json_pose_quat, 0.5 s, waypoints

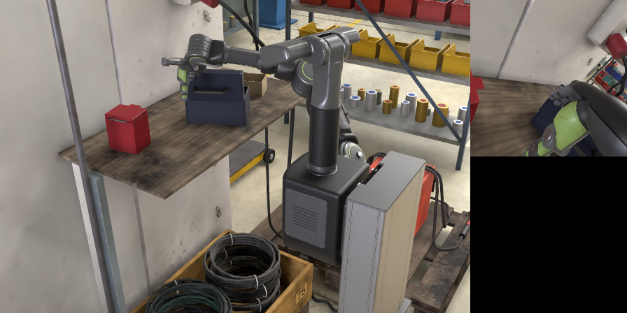R 614 -183 179, 24 0 -97, 67 -72 17, 83, tips 16 -2 113, 25 100 110, 7 102 115, -11 102 110, -29 97 91. Camera -432 984 823, 52 -70 -50, -81 -58 -3
{"arm": {"position": [0.614, -0.183, 0.179], "rotation": [0.046, 0.920, 0.372, 0.113], "gripper": 0.083, "thumb": [0.016, -0.002, 0.113], "index": [0.025, 0.100, 0.110], "middle": [0.007, 0.102, 0.115], "ring": [-0.011, 0.102, 0.110], "little": [-0.029, 0.097, 0.091]}}

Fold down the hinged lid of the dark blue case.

{"arm": {"position": [0.641, -0.242, 0.189], "rotation": [0.047, 0.920, 0.371, 0.113], "middle": [0.006, 0.102, 0.115], "little": [-0.029, 0.098, 0.091]}}
